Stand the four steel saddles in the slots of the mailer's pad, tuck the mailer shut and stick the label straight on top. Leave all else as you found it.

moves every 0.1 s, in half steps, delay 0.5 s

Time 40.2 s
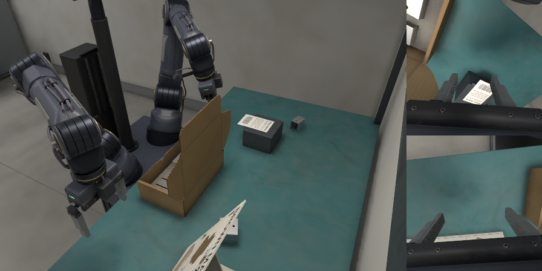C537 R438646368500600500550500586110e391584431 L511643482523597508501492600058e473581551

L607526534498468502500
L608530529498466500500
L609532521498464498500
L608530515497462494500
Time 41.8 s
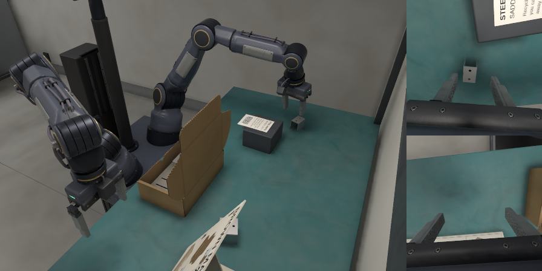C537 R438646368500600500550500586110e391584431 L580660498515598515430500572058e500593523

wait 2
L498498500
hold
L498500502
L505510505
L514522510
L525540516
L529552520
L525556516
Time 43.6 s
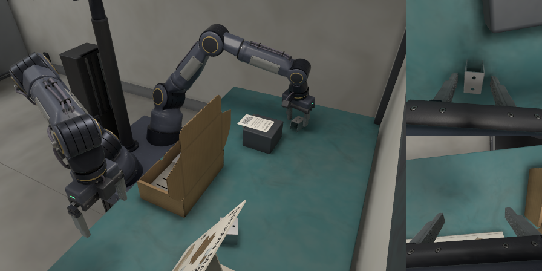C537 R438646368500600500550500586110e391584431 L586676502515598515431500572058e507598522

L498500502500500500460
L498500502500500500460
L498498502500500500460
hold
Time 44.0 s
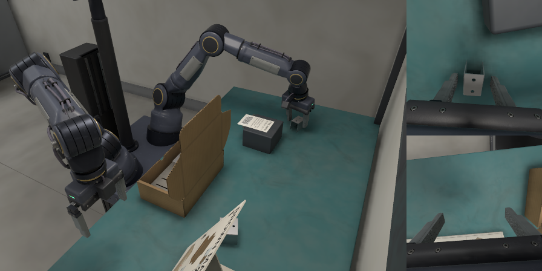C537 R438646368500600500550500586110e391584431 L586676502515598515431500572058e507598522

L498496502
L498484502
L496468503
L488446504
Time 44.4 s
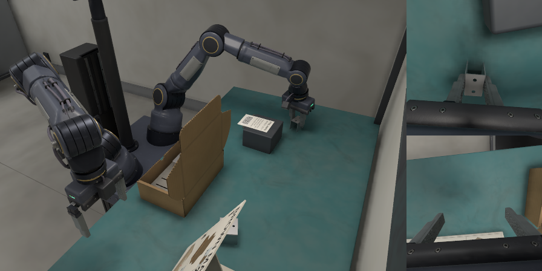C537 R438646368500600500550500586110e391584431 L586676502515598515431500572031e507598522

L477430508498502500500
L456424515492504503500
L435430523489506506500
L414440520487508506500
L403450513487510506500
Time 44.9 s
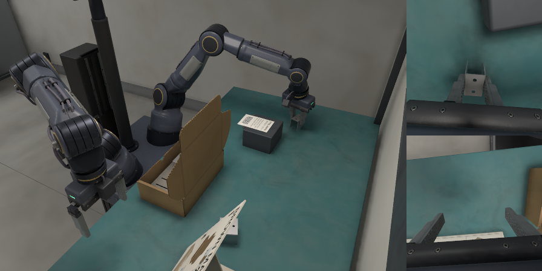C537 R438646368500600500550500586110e391584431 L586672502515598515431500572031e505596523

L394460497487514506500
L392468481487516506500
L393476464486520504500
L392480457486522502500
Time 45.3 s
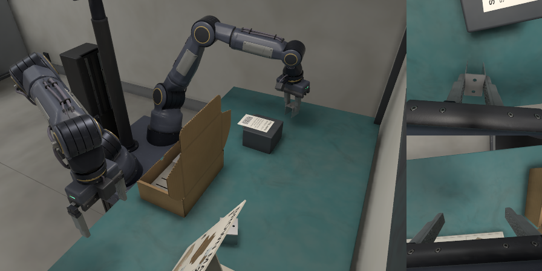C537 R438646368500600500550500586110e391584431 L576658505513599509433502574031e495588534

L393484450488524500500
L392486444488526500500
L397490441490526500500
L399490437489528498500
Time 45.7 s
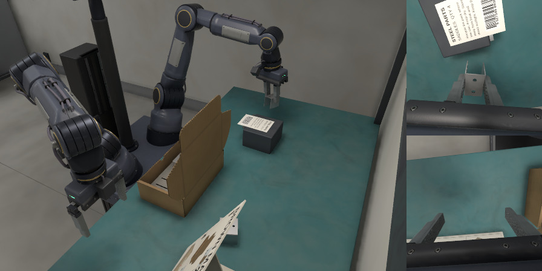C537 R438646368500600500550500586110e391584431 L554650503510599498441508580031e482583549

L400492435491530495500
L400494431493532495500
L404498430495532495500
L407500428495532495500
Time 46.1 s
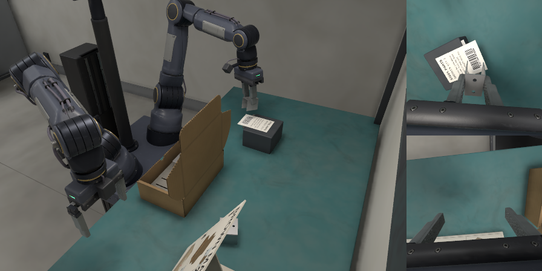C537 R438646368500600500550500586110e391584431 L533647492509599488456515589031e475582559

L409500425497534492500
L411502423499536492500
L414504421500536490500e490490437
L418506420502534489500
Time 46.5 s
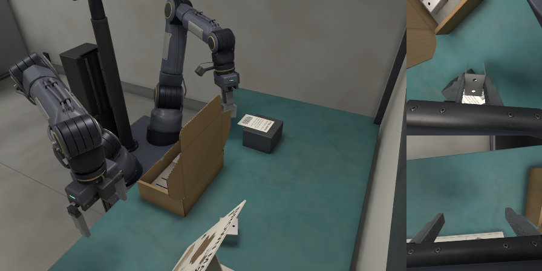C537 R438646368500600500550500586110e391584431 L513646478509598481476521595031e474582560

L422508415504534489500
L427512412508534489500
L435516411510532488500
L439518409512532488500
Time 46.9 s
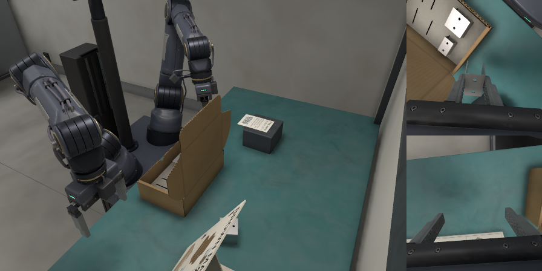C537 R438646368500600500550500586110e391584431 L494647463509597477501523597031e473581551

L447522409514532488500
L456522414517528489500
L467518434513522492500
L479510459507514495500
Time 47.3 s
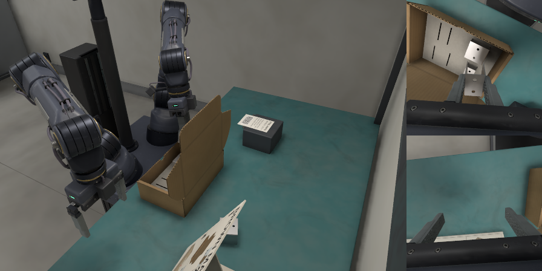C537 R438646368500600500550500586110e391584431 L479649445512597480526516595031e470580531

L489502482
L497500496500502498500
hold
L501498504
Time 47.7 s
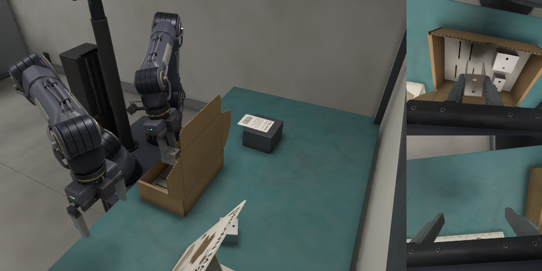C537 R438646368500600500550500586110e391584431 L469653426516598488546503589031e465586509

hold
hold
hold
hold
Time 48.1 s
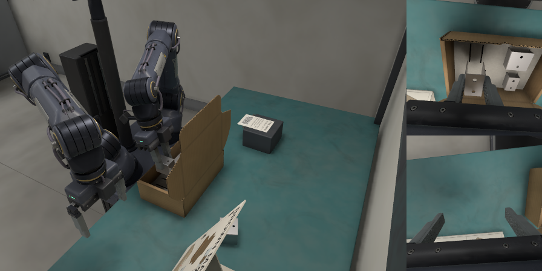C537 R438646368500600500550500586110e391584431 L467655422518598489550500586031e464587506

hold
L497506507
L493518507
L487534510
L485544508
L487550510
L491546508
L497532505
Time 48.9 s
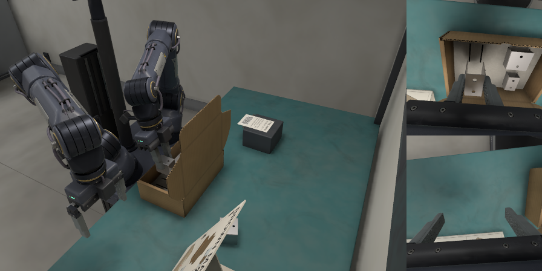C537 R438646368500600500550500586110e391584431 L467656422518598489550500586031e464587506

L499520504
hold
hold
hold
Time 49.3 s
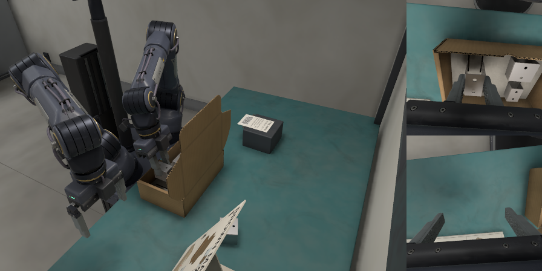C537 R438646368500600500550500586110e391584431 L464665424518598489550500586031e463587505

L500500502
L500504500
L502510502502500500500
L502514502
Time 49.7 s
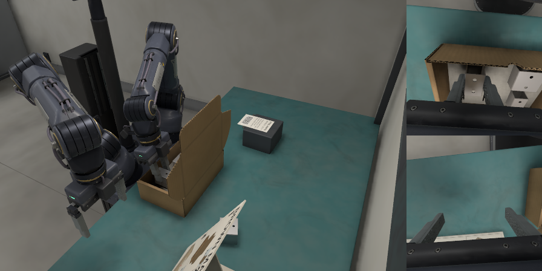C537 R438646368500600500550500586110e391584431 L464669424518598489550500586031e463588505

L502518502
L500520502
L500516502
L502510500
hold
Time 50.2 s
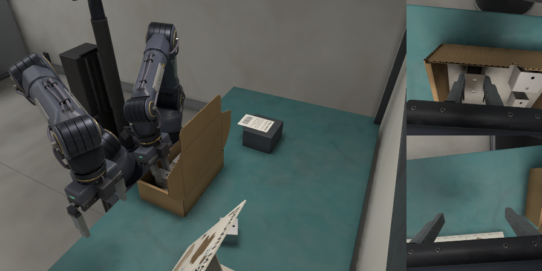C537 R438646368500600500550500586110e391584431 L464670424518598490550499586031e463588503

L500500502
hold
hold
L500500502500500500511
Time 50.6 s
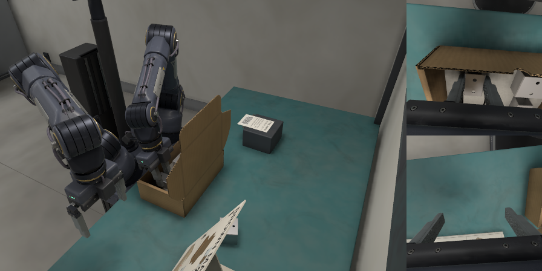C537 R438646368500600500550500586110e391584431 L465674424518598490550499586031e463589502

hold
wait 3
L499498504
L497492505
L497482505
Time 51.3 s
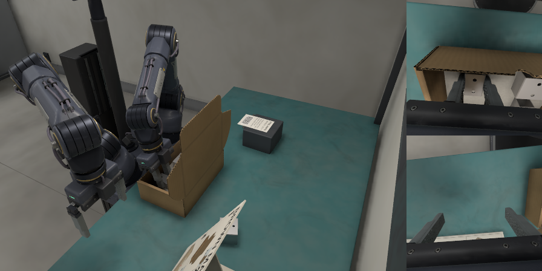C537 R438646368500600500550500586110e391584431 L465675423518598490550500586032e463589502

L495466505
L493448505
L493434505
L491428508
L493440507
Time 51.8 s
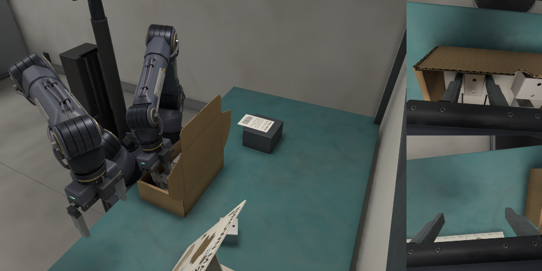C537 R438646368500600500550500586110e391584431 L465674424518598490550499586042e463589503

L495456505
L496476503
hold
L499496504
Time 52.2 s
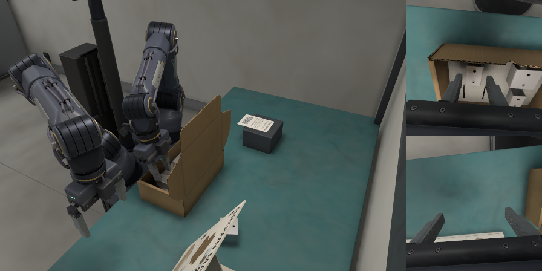C537 R438646368500600500550500586110e391584431 L464663424518598490550500586042e463587506

hold
hold
R498496502 L500496502
R498486502e500490500 L500488502e496490499
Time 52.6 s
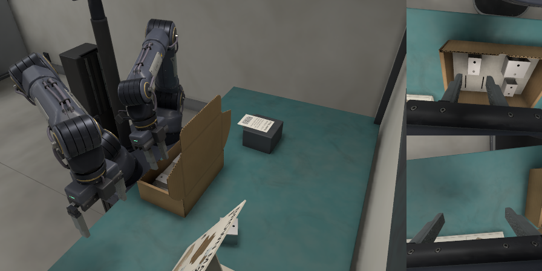C537 R438646368500600500550500586110e391584431 L463655425518598490550500586042e462586508

R500474502e500476500 L498476502e496476499
R501460504e500462500 L498462502e498462498
R501452504e500458500 L501452504e500458500
R498444502e500456500 L501444504e500456500
R498448502e500456500 L498448502e500456500
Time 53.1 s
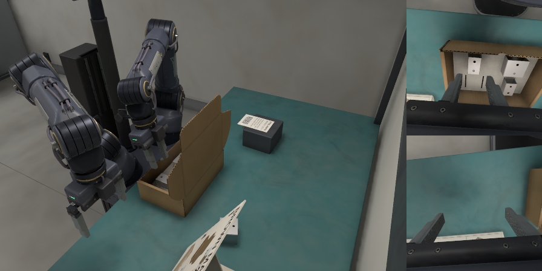C537 R438645368500600500550500586110e391583431 L463654425518598490550499586042e462586508

R498450502e500456500 L498450502e500456498
R501456504e502456500 L500456502e500456498
R501458504e502456500 L500458502e500458498
R498458502e500456500 L499458504e500458498
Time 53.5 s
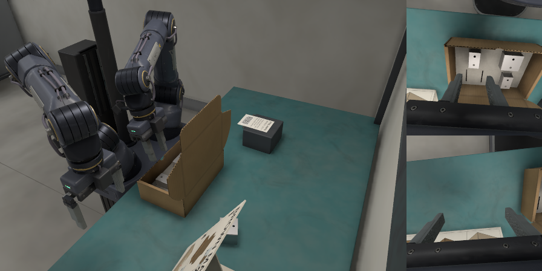C537 R438636368500600500550500586110e391575431 L463645425518598490550499586042e462577508

R498454502e500456500 L499454504e500456500
R499452504e500458500 L499454504e500458500
R499452504e500456500 L500454502e500458498
R501456504e502458500 L498458502e500458498
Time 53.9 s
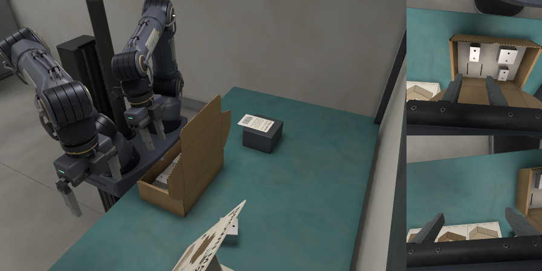C537 R438627368500600500550500586110e391566431 L463636425518598490550499586042e462568508

R500458502e502458500 L498458502e500458498
R498458502e500456498 L499456504e500456498
R498460502e500456500 L501460504e500456498
R501464504e500454500 L500466502e500456498
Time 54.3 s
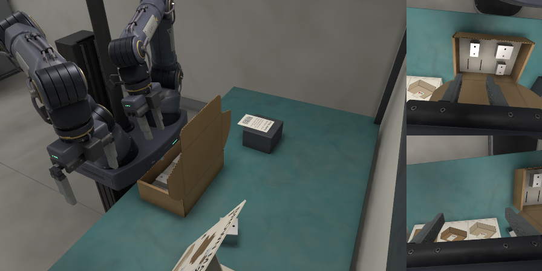C537 R438617368500600500550500586110e391557431 L463626425518598490550499586042e462559508

R498478502e502470500 L498480502e499470496
hold
L499498504
hold
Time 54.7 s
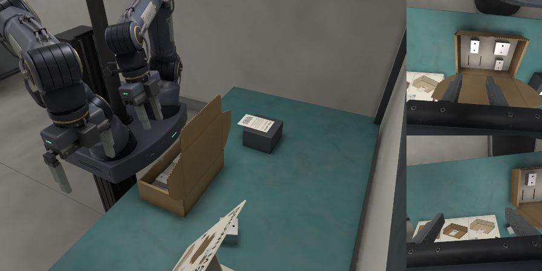C537 R438609368500600500550500587110e391548431 L463618425518598490550499586042e462550508

hold
hold
B500498500
R499498504 B500488500
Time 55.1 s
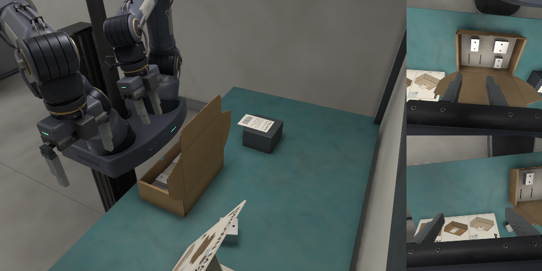C537 R438606368500600500550500586110e391544431 L463616425518598490550499586042e462547508

B500472501
B500456502
B500447502
B500443502
B500445502
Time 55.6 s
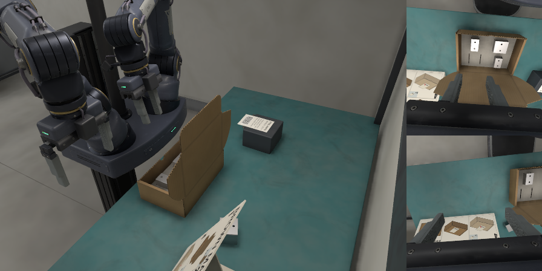C537 R438606368500600500550500586110e390544430 L462615424518598490550500586042e461547506

B500453502
B500466501
B500483500
hold
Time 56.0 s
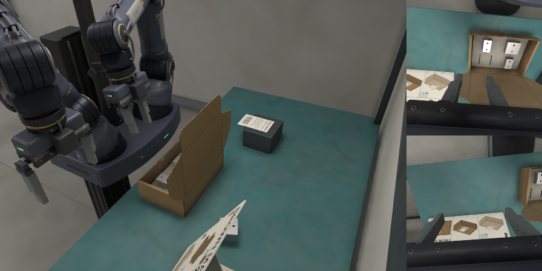C537 R429606352500600500550500587110e381544412 L453616409518598490550499587042e451547489

hold
hold
hold
hold
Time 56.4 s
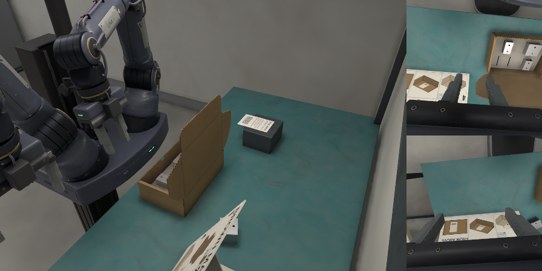C537 R420607337500600501550500587110e373544399 L445616393518598491550499587042e444546477

hold
hold
hold
hold
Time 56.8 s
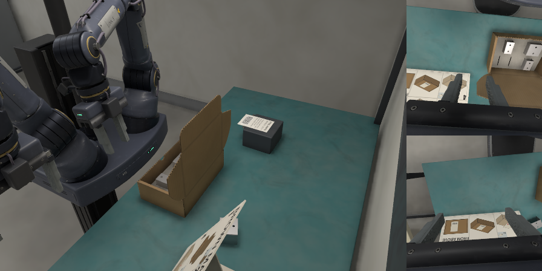C537 R421606337500600500550500587110e373544400 L445615394518598490550500587042e444547477

L508496515
L519494531
L535488555
L548486575
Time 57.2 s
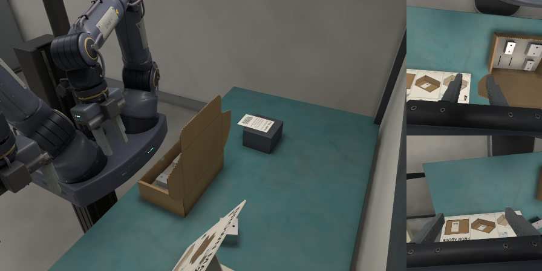C537 R421606337500600500550500587110e373544400 L445615394518598490550499587042e444547477

L559488588
L564492595
L564496595
L564498597
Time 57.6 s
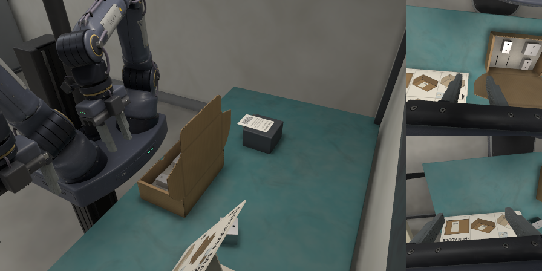C537 R421606337500600500550500587110e373544400 L449615399518598490550499587042e446545482

L562500595
L564500595
L564502595
L564502595
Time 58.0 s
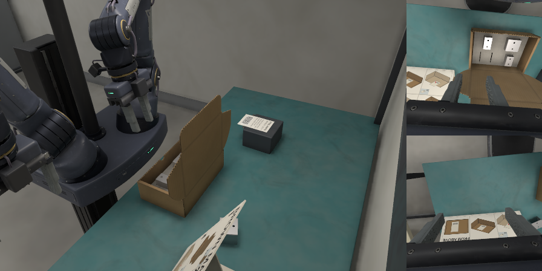C537 R421606337500600500550500587110e373544400 L462613418518598490550500587042e452541501

L562504593
L562504593
L564506597
L564504595
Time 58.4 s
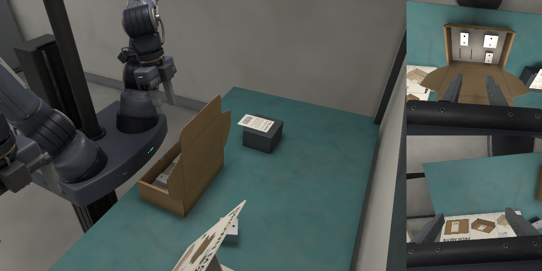C537 R421606337500600500550500587110e374544399 L475613437518598490550500587042e455541520

L561504591
L556504582
L540502562
L527500544
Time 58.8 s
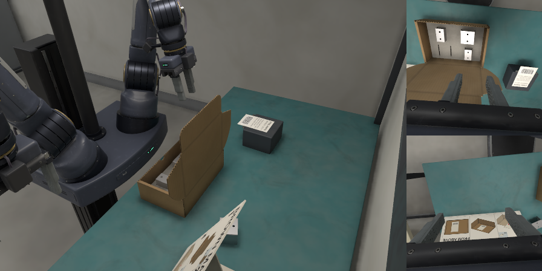C537 R421606337500600500550500587110e374544399 L488614456518598490550500587042e454544536

L514500522
hold
hold
hold
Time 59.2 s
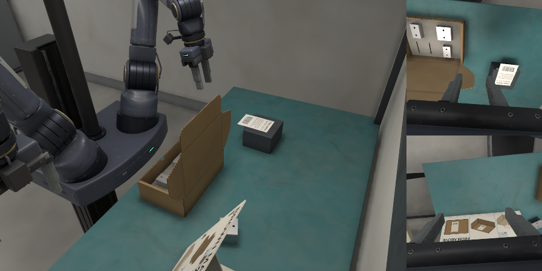C537 R421606337500600500550500587110e374544399 L500615472518598490550500587042e450547546

hold
hold
L498500500
L496500499
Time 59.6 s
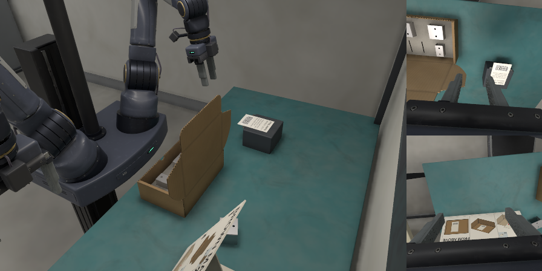C537 R421606337500600500550500587110e373544400 L502616475518598490550500587042e450548547

hold
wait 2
R511496506496508501470
R528492510492518501500
R551488516486530504500
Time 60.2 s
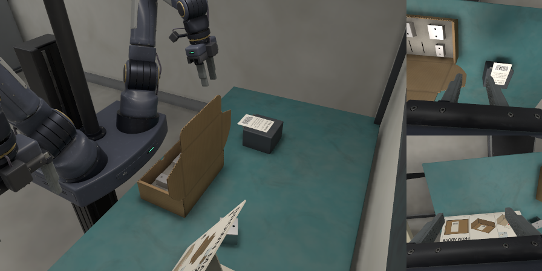C537 R421606337500600500550500587110e373544400 L501616475518598490550500587042e450548547

R571484523483542505500
R584484531480552503500
R591486536478556503500
R591492540482558503500
